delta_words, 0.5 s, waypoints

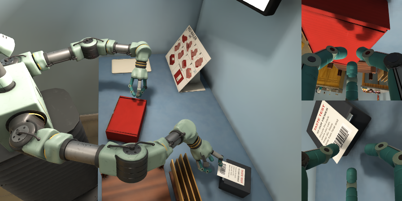R 324 786 346, 66 71 -27, -66 71 26, 44, tips 0 -30 147, 26 15 147, -26 15 147. L -35 733 710, -9 84 -53, 80 38 46, 17, tips 0 17 147, 14 -8 147, -15 -8 147. Base. Camera 870, 4 74 67, 100 -5 0

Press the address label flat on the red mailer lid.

R right 31 down 8 near 12 tipaway 0 open 1t500500500i500500500m500500500 L right 0 tipaway 0 open 1t500500500i500500500m500500500 B500500500
